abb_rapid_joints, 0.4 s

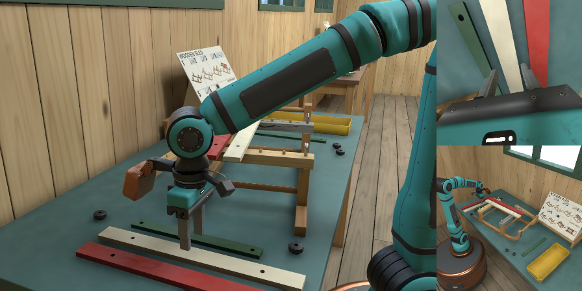R joints -22 -6 124 0 62 29, 516 184 53, 0 0 -100, 13 99 0, 49. Camera 275 813 482, 27 -91 -33, -96 -28 0
MoveAbsJ [-22.0,-6.0,124.0,-0.1,61.9,29.4], vmax, fine, tool0;
g_MoveTo 49.4;

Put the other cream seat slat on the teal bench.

MoveAbsJ [-17.3,-11.1,115.9,-0.1,75.1,42.9], vmax, fine, tool0;
